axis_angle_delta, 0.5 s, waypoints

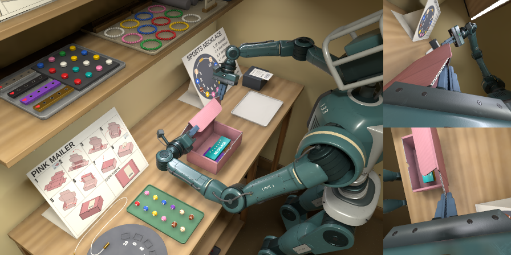R 586 -138 182, 0 41 -91, 100 -1 -1, 2. L 559 121 193, -1 -100 0, -65 0 76, 2. Base. Camera 30 980 1098, 40 -63 -66, -84 -54 0

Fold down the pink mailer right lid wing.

right position: 0.0 0.0 0.0; rotation: 0.13 0.81 0.57 0.3; gripper: 0.0
left position: -0.7 4.2 1.6; rotation: 0.84 0.43 -0.34 12.0; gripper: 2.0
